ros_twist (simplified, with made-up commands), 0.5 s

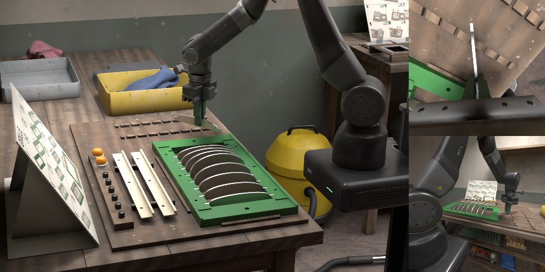R 436 -295 925, 0 0 -100, -81 -59 0, 5. Base. Camera 968 1551 1625, -26 -89 -36, -96 28 0

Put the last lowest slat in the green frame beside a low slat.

twist: {linear: {x: 0.016, y: 0.079, z: 0.004}, angular: {x: 0.01, y: 0.01, z: 0.69}}
gripper: {position: 0.000}
cmd_vel: {linear: {x: 0.000, y: 0.000}, angular: {z: 0.000}}
